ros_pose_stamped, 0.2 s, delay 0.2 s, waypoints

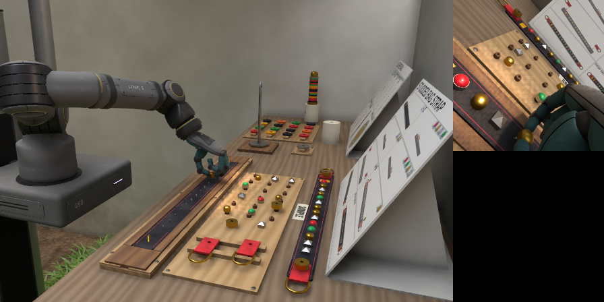R 448 106 804, 0 0 -100, 100 2 0, 5, tips 15 26 91, 16 49 91, 5 36 56. Base. Camera 778 -741 1140, -32 91 -28, 94 33 1
pose: {position: {x: 0.4481, y: 0.1059, z: 0.8043}, orientation: {x: -0.701, y: -0.713, z: -0.001, w: 0.002}}
gripper: {position: 0.0045}
thumb: {thumb_x: 0.0148, thumb_y: 0.0257, thumb_z: 0.0906}
index: {index_x: 0.0156, index_y: 0.0491, index_z: 0.0914}
middle: {middle_x: 0.0050, middle_y: 0.0365, middle_z: 0.0556}
base: {forward: 0.0000, left: 0.0000, turn_left: 0.000}

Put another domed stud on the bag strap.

pose: {position: {x: 0.4480, y: 0.1103, z: 0.7953}, orientation: {x: -0.706, y: -0.708, z: -0.001, w: 0.001}}
gripper: {position: 0.0000}
thumb: {thumb_x: 0.0149, thumb_y: 0.0289, thumb_z: 0.0897}
index: {index_x: 0.0161, index_y: 0.0456, index_z: 0.0897}
middle: {middle_x: 0.0050, middle_y: 0.0365, middle_z: 0.0564}
base: {forward: 0.0000, left: 0.0004, turn_left: 0.000}
